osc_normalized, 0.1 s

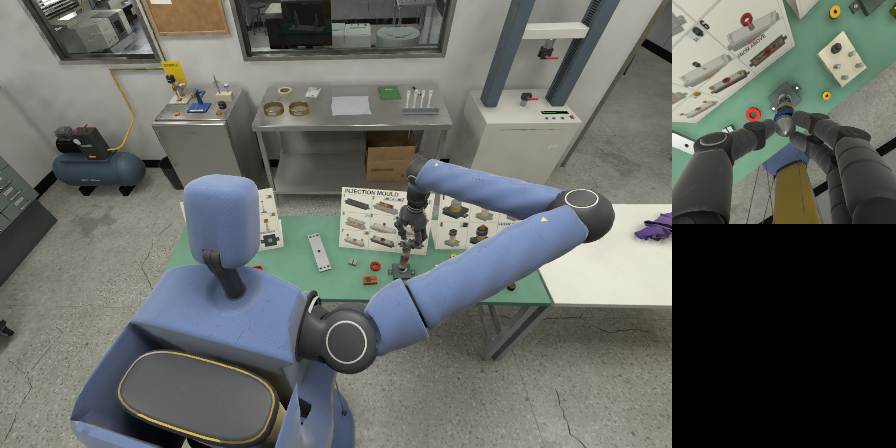R 634 -354 1024, 2 0 -100, -55 -84 -1, 18, tips 0 -22 176, 15 19 178, -15 18 177. Base. Camera -201 -302 2012, 64 19 -74, 25 -97 -3

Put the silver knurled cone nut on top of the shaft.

[0.002, -0.001, 0.000, 0.000, 0.002, -0.279, 0.96, 0.000, 0.000, 0.000, 0.000, 0.000, 0.000, 0.000, 0.000, 0.000, 0.000, 0.000, 0.000]
